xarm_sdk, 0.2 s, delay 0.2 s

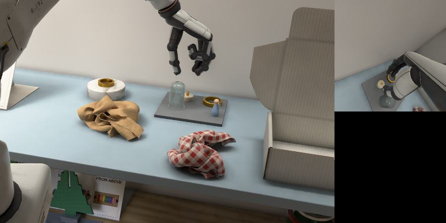R 774 -425 115, 0 1 -100, 26 -97 -1, 42, tips 22 35 176, 33 98 178, 9 99 178, -14 57 94, -30 56 85. Camera -462 -235 531, 91 -10 -41, -8 -99 6
arm.set_servo_cartesian([773.7, -424.9, 114.9, -179.5, -0.1, 15.1])
arm.set_gripper_position(262)
arm.move_thumb(21.5, 35.0, 176.2)
arm.move_index(33.4, 97.9, 177.7)
arm.move_middle(8.8, 98.6, 177.9)
arm.move_ring(-14.1, 57.3, 94.0)
arm.move_little(-30.1, 55.8, 84.7)

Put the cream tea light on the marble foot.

arm.set_servo_cartesian([772.7, -426.0, 97.5, -179.5, -0.1, 15.1])
arm.move_thumb(21.6, 34.9, 176.3)
arm.move_index(33.4, 98.1, 177.8)
arm.move_middle(8.7, 98.1, 177.3)
arm.move_ring(-14.2, 57.3, 94.1)
arm.move_little(-29.9, 55.4, 85.2)
